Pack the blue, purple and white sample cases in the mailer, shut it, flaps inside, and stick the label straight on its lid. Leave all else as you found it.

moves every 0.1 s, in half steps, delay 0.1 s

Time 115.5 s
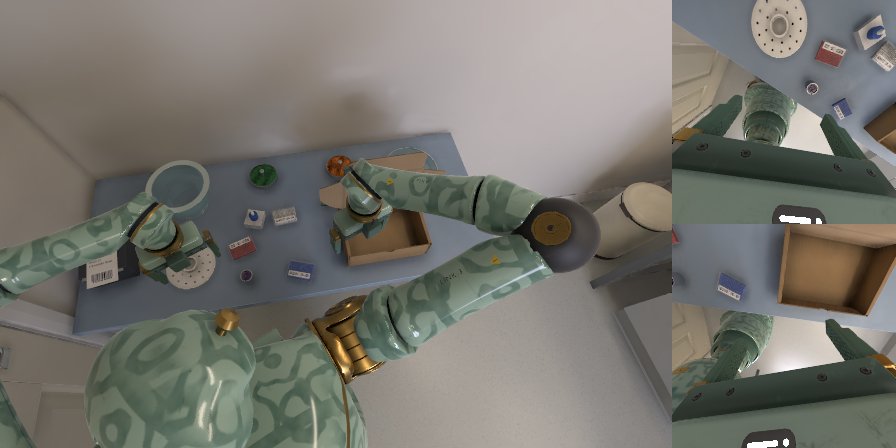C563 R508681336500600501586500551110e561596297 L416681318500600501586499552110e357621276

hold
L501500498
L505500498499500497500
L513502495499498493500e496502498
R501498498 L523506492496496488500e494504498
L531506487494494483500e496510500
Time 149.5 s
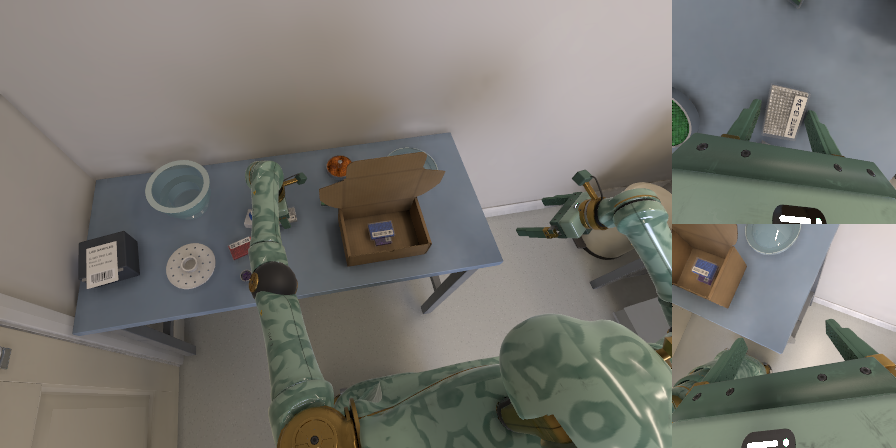C563 R617690354460582540571500570110e674678277 L457733377512599503525500403062e463670304

hold
hold
L498500499
hold
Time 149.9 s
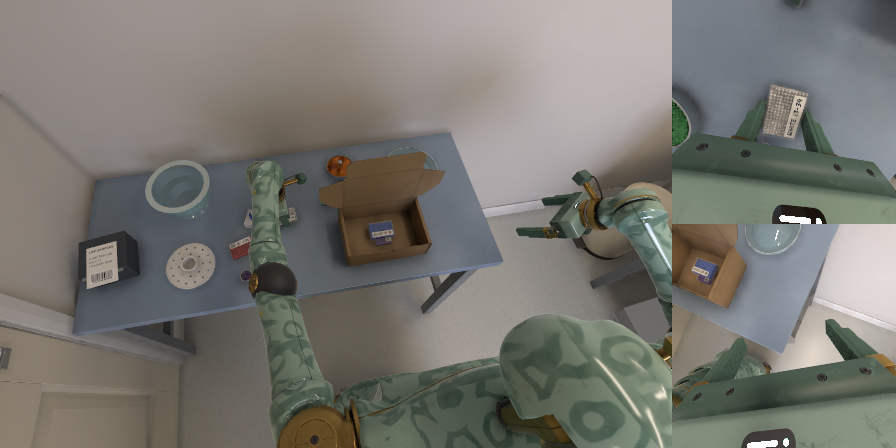C563 R617690354460582540571500570110e674678277 L457733376512599503525500403050e463670304

hold
R474496517501486503494 L504466495500498500494
R449492535503472503500 L509434489500496500500
R438490542502466505494 L522426472500490500500
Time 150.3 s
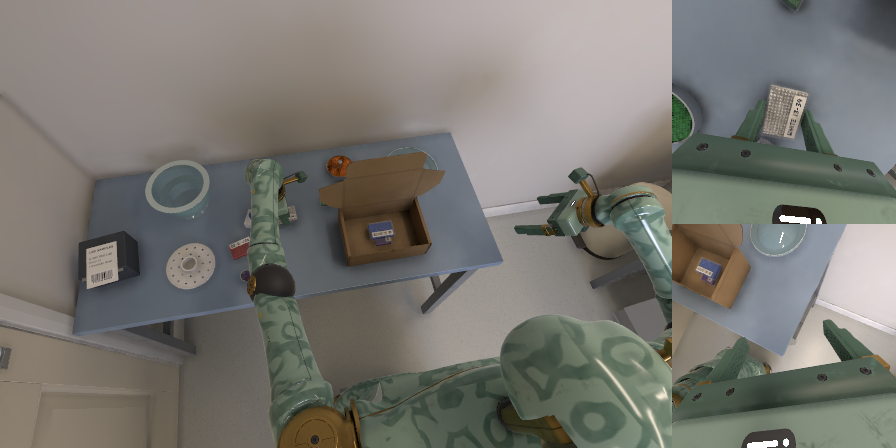C563 R611690357456582537564501577104e672677283 L458726376511599503527500404049e460673302

R440490541502466505500e455516573 L536436450500484500500
R440490541502466505494e446520573 L547440433500478500500
R438490542502464505500e440516573 L553438429499474497500e453526457
R437488543504464506494 L560442432499470497500e448498468
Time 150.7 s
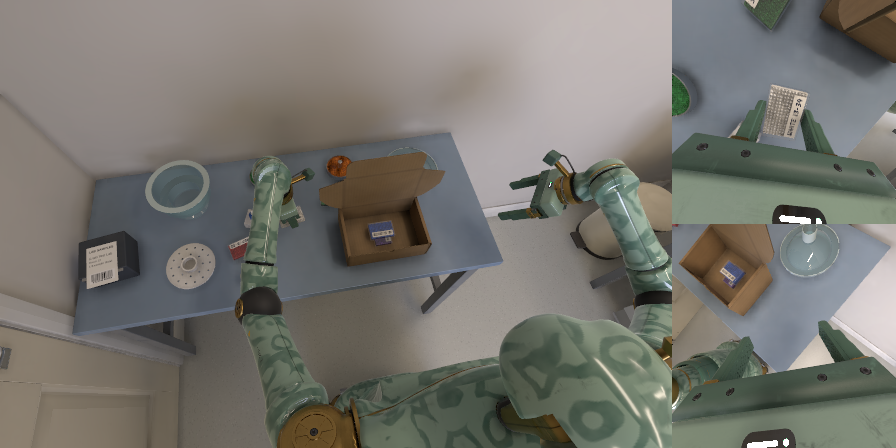C563 R599688366445580524543502590092e661680298 L466713364510599507541502409049e452682292

R437488543504464506500 L567452441497466497500
R438490542505464504494 L571464453497464497500
R438492542503464503500 L569474470499462497500
R440490542502466505494 L568484482499462497500
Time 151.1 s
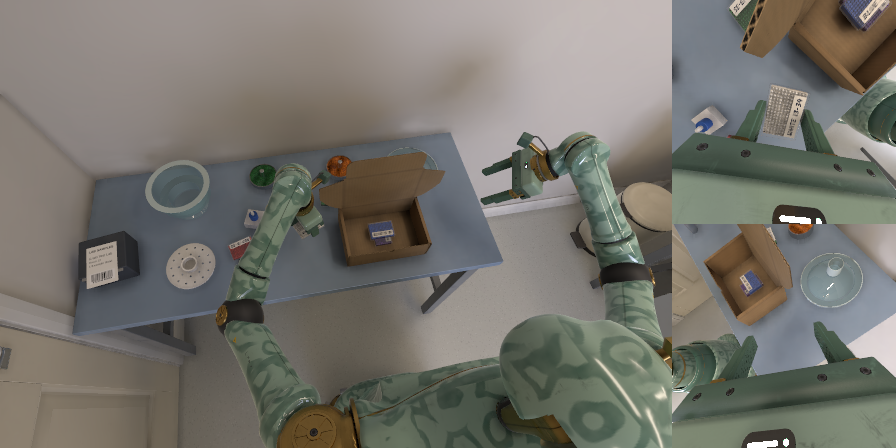C563 R586686375438577510517501599080e647679313 L480705355509599509563501422049e445679290

R439490544502466505500 L566490492501462498500
R440490542504466506494 L563496500500462500500
R440490542504466506500 L561500505500462500500e531496524
R458492528503476503494 L560502507501462498500e536500523
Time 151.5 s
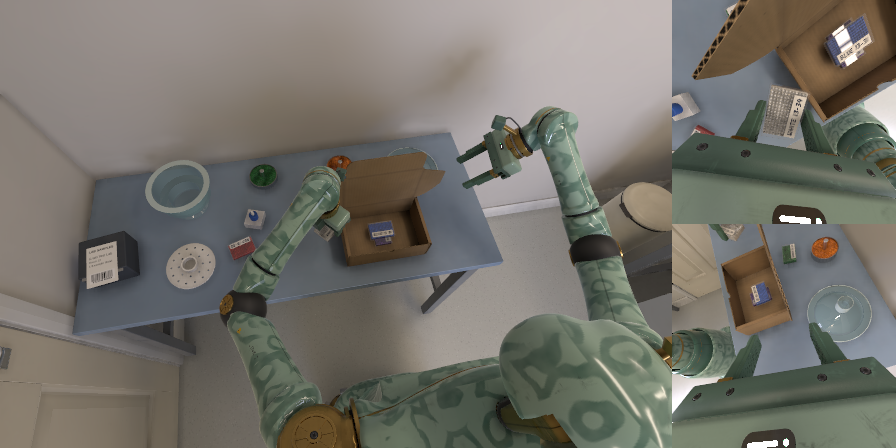C563 R573684384434575494491500600068e630673325 L493704354506599511582501443049e450677294

R482496512502490501500 L562502508501462498500
R499500502502498501494 L562500508503462499500
L562502508503462499500
R501500498500502500494 L559504509503462499500
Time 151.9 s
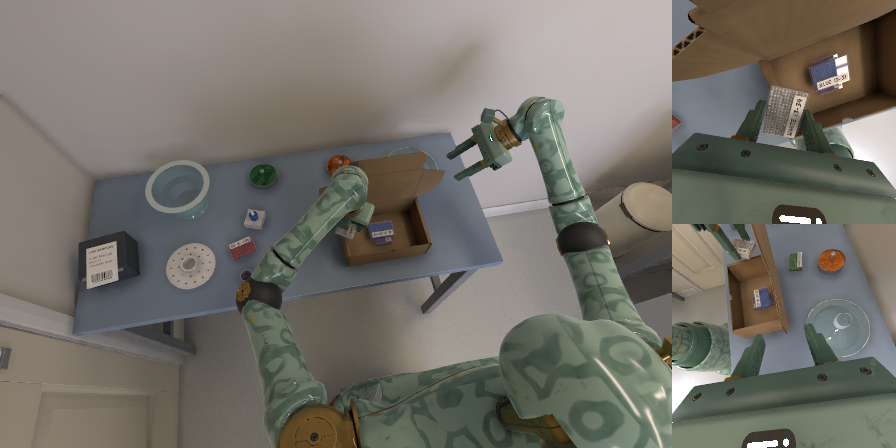C563 R571684386434574491486499599056e626671327 L506705356504599513595501468049e457675299

L559504509500462500500
R501498498500500500494 L560500507500462500500e549492522
L560502507503462499500
R500498500500500500496 L559510509503462499500
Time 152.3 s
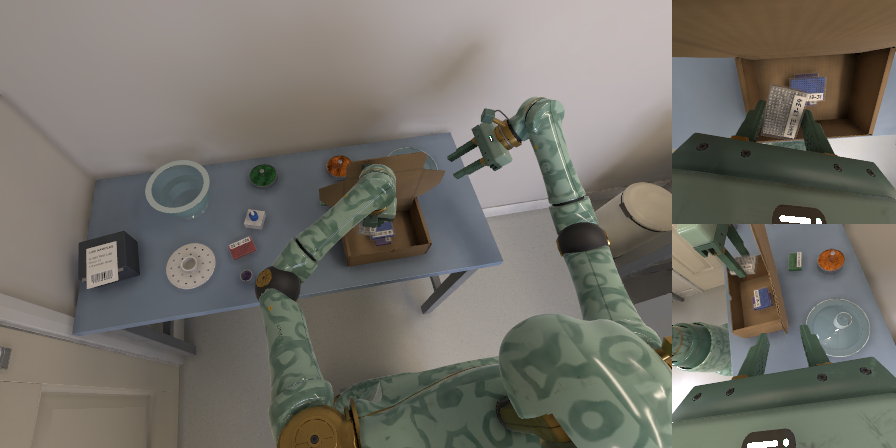C563 R571684386434574491486499599044e627671327 L519706359500599514600501495049e467673304

L557520513503462499500
L542544513501472498500
L522568515500486500500
L505574513502494501500
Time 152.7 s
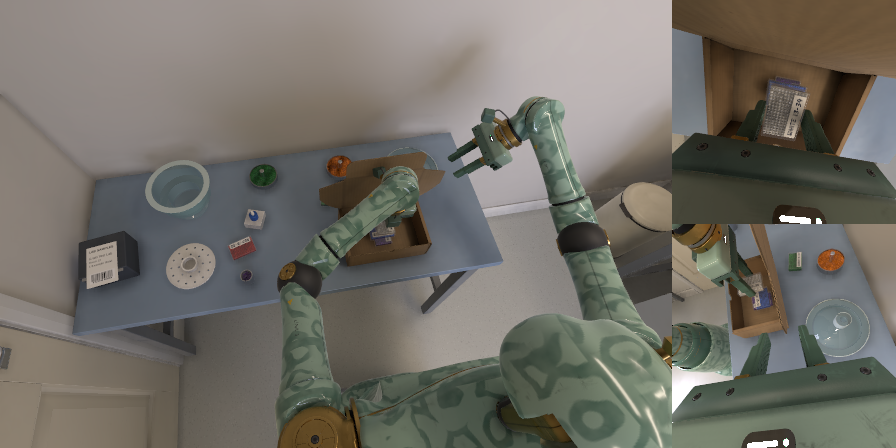C563 R571684386434574491487499599040e627671327 L528715362497599514599501516049e477676305

L499562508503498499517
L497538501
L498516499
L500504500
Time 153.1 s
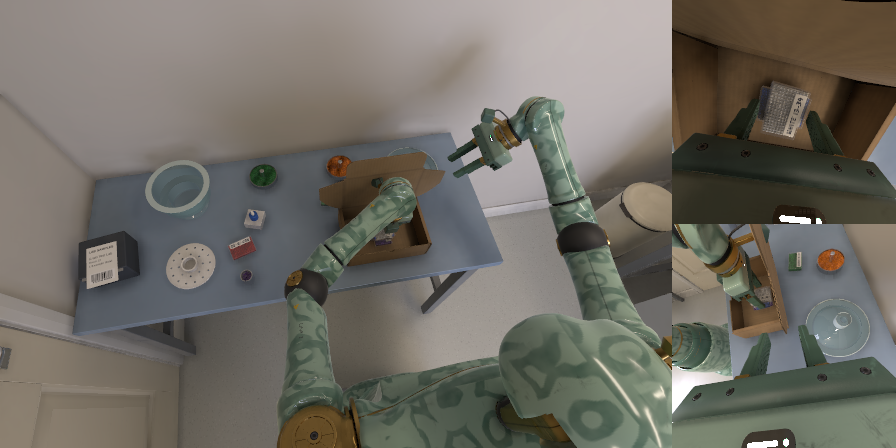C563 R571684386434574492487499599040e627671327 L528724363497599515599500517066e479680304

hold
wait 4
R499498497 L499498497
hold
hold
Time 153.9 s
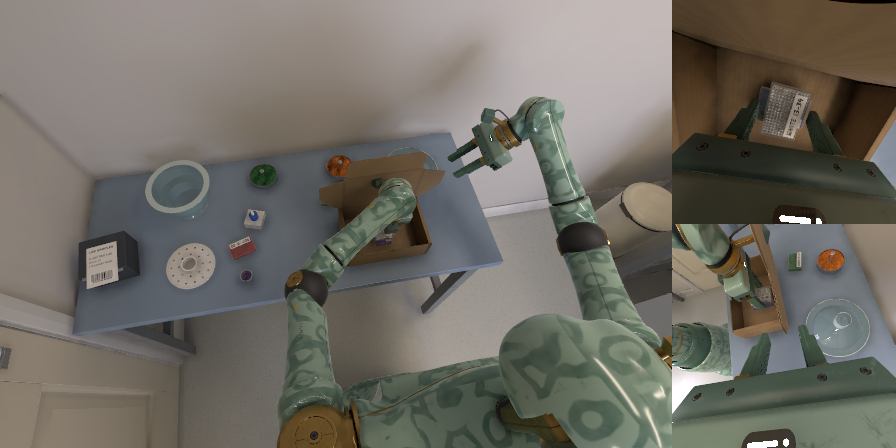C563 R571684386434574491487499599040e627671327 L527724363498599515599500517066e479680303

R501498498 L499458491
L496420483500504500497
L480404481503512497500
L462414482507522494500
